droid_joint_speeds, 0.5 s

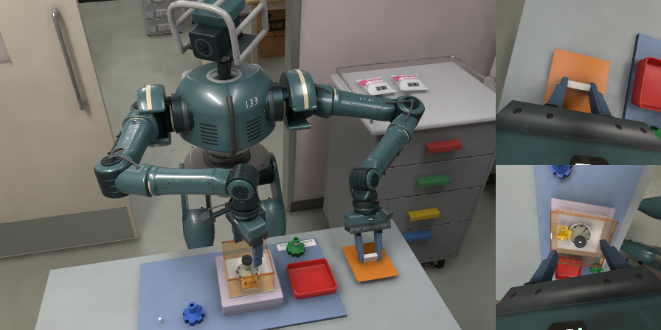R joints 95 15 -86 85 -85 95 139, 471 -16 150, -1 1 -100, -93 -37 1, 79. L joints 65 76 -81 124 -129 62 57, 450 315 30, 50 -1 -87, 0 -100 1, 39. Torso joints 326. Base. Camera 1170 -105 927, -79 11 -60, 17 99 -3

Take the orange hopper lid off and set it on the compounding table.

[0.00, -0.01, 0.00, -0.02, 0.01, 0.01, 0.00, 0.58, -0.03, -0.01, -0.01, -0.02, -0.03, -0.04, 0.01, 1.00, -0.001, 0.000, 0.000, 0.000]
